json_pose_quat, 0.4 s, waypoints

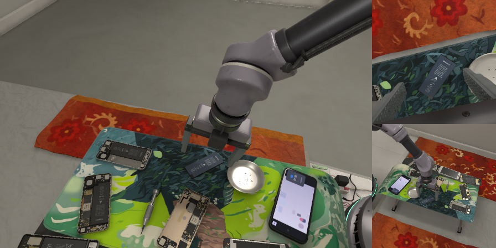R 479 439 473, 17 7 -98, -70 -69 -17, 105. Camera 232 648 941, 57 -34 -75, -51 -86 0
{"arm": {"position": [0.479, 0.439, 0.473], "rotation": [0.065, -0.917, 0.388, -0.066], "gripper": 0.105}}

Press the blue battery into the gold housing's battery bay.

{"arm": {"position": [0.481, 0.443, 0.472], "rotation": [0.034, -0.967, 0.192, -0.163]}}
